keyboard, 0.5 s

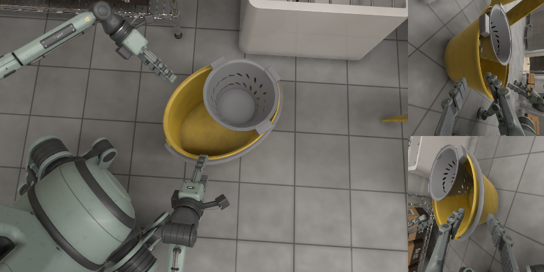R -1 916 92, 21 75 63, 2 64 -76, 56. L -111 921 373, 63 64 -44, 49 -77 -41, 47. Camera 1209, 0 98 20, 100 0 0

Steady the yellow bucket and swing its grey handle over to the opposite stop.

R> d6 f15 w12 L> d17 f10 s13
